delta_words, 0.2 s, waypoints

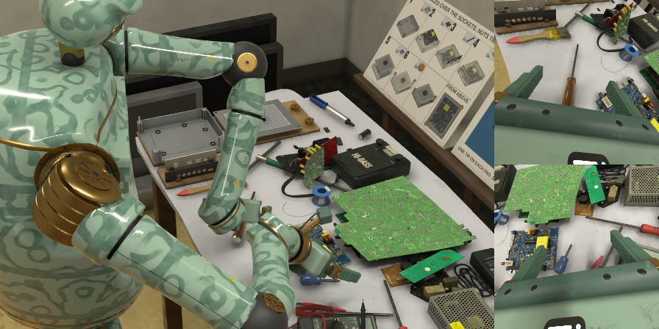R 169 1056 1218, 63 64 45, 58 0 -82, 110. L -14 1083 1427, 18 56 81, 98 0 -22, 110. Base. Camera 1159, 0 56 83, 100 0 0

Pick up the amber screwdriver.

R down 16 L down 15 tipaway 0 B500500500
